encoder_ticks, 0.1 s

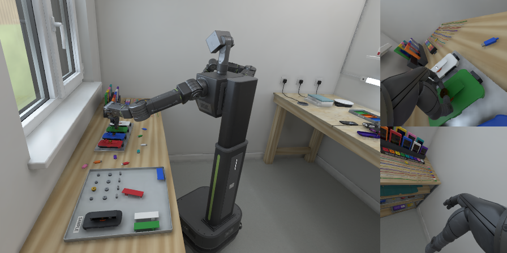R joints 102 72 -91 126 69 -75 56, 481 -266 1083, 0 -1 -100, 100 0 0, 81, tips 13 -11 103, 20 90 104, 5 89 105, -8 34 55, -18 33 50. L joints 31 67 -41 72 101 -49 -49, 517 464 845, 1 0 -100, -84 55 0, 9, tips 15 -24 91, 15 -53 92, 6 -37 55, -8 -34 49, -18 -34 45. Torso joints 737. Base. Camera -818 1040 1525, 66 -62 -42, -66 -75 8
3212,2872,1014,3478,2833,1195,2682,81,13,-11,103,20,90,104,5,89,105,-8,34,55,-18,33,50,2404,2816,1585,2871,3199,1489,1494,9,15,-24,91,15,-53,92,6,-37,55,-8,-34,49,-18,-34,45,737,0,0,2048

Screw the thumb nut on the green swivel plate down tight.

3212,2872,1014,3478,2834,1195,2682,80,13,-11,103,20,90,104,5,89,105,-8,34,55,-18,33,50,2404,2815,1585,2870,3199,1489,1493,9,15,-23,90,15,-56,92,6,-38,55,-8,-35,50,-18,-34,45,737,0,0,2048
